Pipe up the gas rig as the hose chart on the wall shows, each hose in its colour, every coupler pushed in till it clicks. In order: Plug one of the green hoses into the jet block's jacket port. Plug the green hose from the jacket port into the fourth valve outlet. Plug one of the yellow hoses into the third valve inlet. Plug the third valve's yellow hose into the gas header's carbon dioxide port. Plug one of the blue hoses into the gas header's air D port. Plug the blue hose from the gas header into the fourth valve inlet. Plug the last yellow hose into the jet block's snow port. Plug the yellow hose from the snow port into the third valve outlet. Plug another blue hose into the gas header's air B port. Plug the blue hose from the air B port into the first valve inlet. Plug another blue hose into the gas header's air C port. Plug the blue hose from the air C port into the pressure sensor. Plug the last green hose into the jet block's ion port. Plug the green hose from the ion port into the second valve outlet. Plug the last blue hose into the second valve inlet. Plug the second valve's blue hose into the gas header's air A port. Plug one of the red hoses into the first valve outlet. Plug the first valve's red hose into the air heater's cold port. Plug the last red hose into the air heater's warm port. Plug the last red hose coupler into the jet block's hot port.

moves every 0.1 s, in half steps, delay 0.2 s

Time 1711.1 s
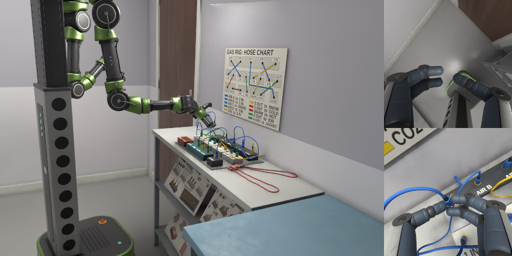C514 R533598659571567522507524403000t500491630i512513631m488503629e412557605 L372570755489594533589524462016t500517630i512484631m488484630e328557677

R526516506500500496500
Rt500505497i500494498m500499500
hold
hold
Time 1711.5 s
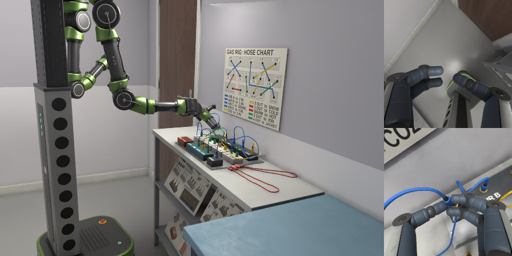C514 R538601661573565522507524403000t500491630i512513631m488503629e417556606 L372570755489594533589524462016t500517630i512484631m488484630e328557677

hold
hold
R503514499
R505528498
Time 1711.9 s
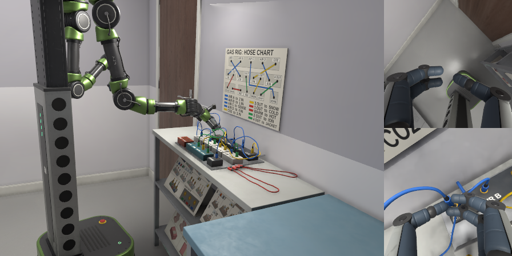C514 R538601661573565521507524403000t500492629i512513632m488503629e417556606 L372570755489594533589524462016t500517630i512484631m488484630e328557677

R505536498
R504534500
R502524501
R501516503
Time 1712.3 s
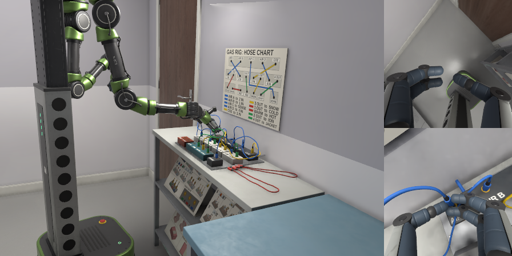C514 R539605661573565522507524403000t500492629i512513632m488503629e419556607 L372570755489594533589524462016t500517630i512484631m488484630e328557677

R501510503
R501510503
R500508500498500504500
R496508498496500507500
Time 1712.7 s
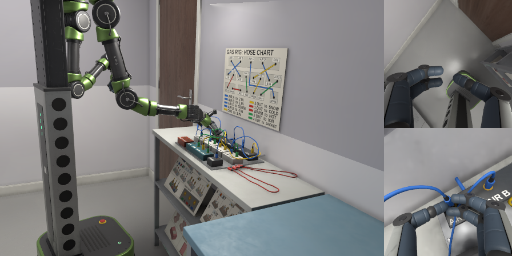C514 R540608661573565522507524403000t500492629i512513632m488503629e420555607 L372570755489594533589524462016t500517630i512484631m488484630e328557677

R495506497495500511500
R493506496494500512500
R495506497495500511500t500505498
Rt500506496i500492496m500498499
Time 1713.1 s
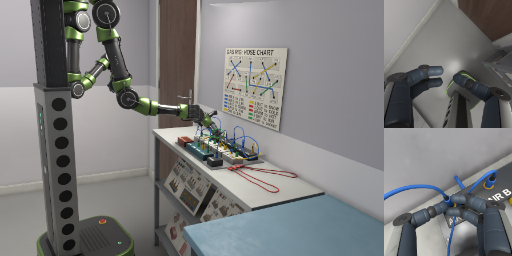C514 R540610661570569520506522403000t500492629i512513632m488503629e422555607 L372570755489594533589524462016t500517630i512484631m488484630e328557677

Rt500507496
Rt500507495i500491495m500497498
Rt500508495i500490495m500496498
Rt500509494i500489494m500496498
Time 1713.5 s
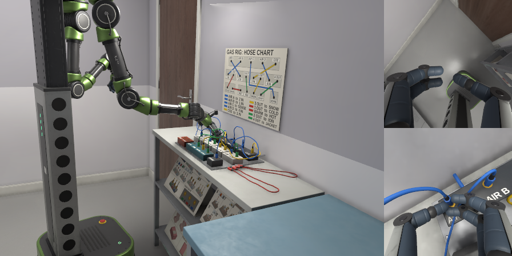C514 R539610661568571519505521402000t500493628i512513632m488502628e422555608 L372570755489594533589524462016t500517630i512484631m488484630e328557677

hold
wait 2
R497502501495500509500
R497502501490500520500
R497500501485500529500
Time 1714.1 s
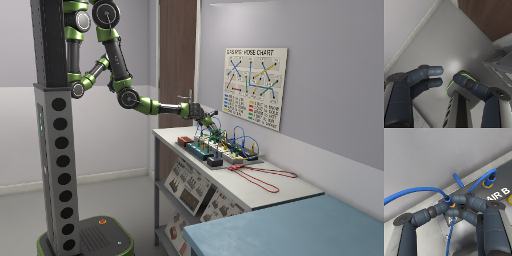C514 R539610661568571519505520402000t500493628i512513632m488501628e422555608 L372570755489594533589524462016t500517630i512484631m488484630e328557677

R496502498485500530500
R496502495489500521500
R496506495494500512500
R494506495
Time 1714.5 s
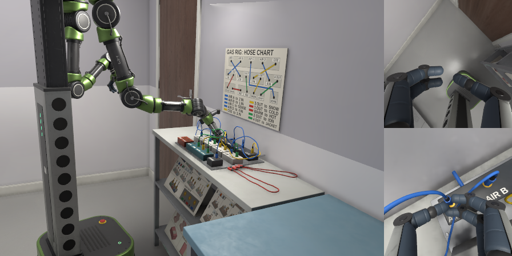C514 R539610661559580514504515401000t500493628i512513632m488501628e426554609 L372570755489594533589524462016t500517630i512484631m488484630e328557677

R493506496
R494506499
R497506501
hold
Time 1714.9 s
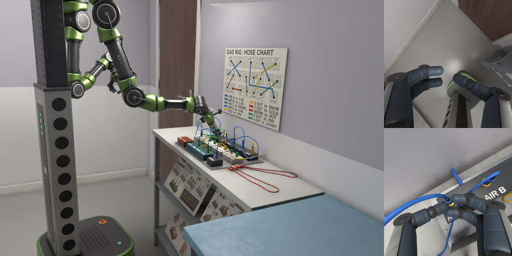C514 R539610661555583512503512401000t500493628i512513632m488501628e428553610 L372570755489594533589524462016t500517630i512484631m488484630e328557677

R502504501
R501504498
R499504497
hold
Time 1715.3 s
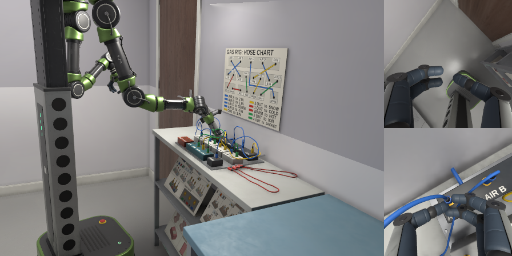C514 R539610661554583512503512401000t500493628i512514632m488501628e428553610 L372570755489594533589524462016t500517630i512484631m488484630e328557677

hold
R498506499t500514490i500484491m500493496
R498508499t500519484i500480487m500489492
Ri500479487m500489492
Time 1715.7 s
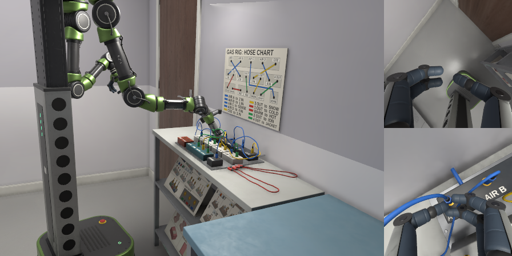C514 R539610661554583512503512401000t500493628i512514632m488501628e428553610 L372570755489594533589524462016t500517630i512484631m488484630e328557677

Rt500519484
hold
hold
R499506497
R499510497
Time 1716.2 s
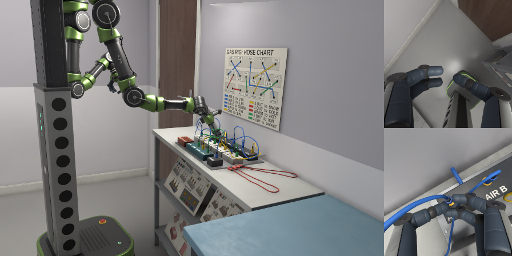C514 R539611661554583512503512401000t500493627i512514632m488498627e428553610 L372570755489594533589524462016t500517630i512484631m488484630e328557677

hold
hold
hold
hold
